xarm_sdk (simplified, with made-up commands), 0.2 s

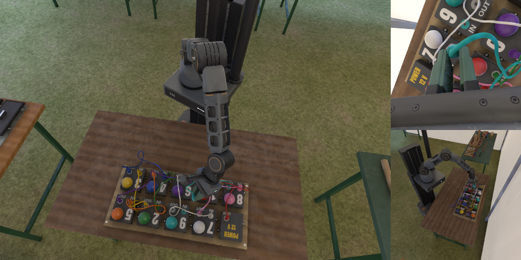R 543 333 186, 49 -13 -86, -44 -89 -12, 13. Base. Camera 785 444 1058, -46 -27 -84, -54 84 3
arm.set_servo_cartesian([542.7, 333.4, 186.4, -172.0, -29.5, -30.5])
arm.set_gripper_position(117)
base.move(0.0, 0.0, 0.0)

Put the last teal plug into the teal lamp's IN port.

arm.set_servo_cartesian([560.2, 328.7, 127.4, -178.6, -29.5, -29.3])
arm.set_gripper_position(0)
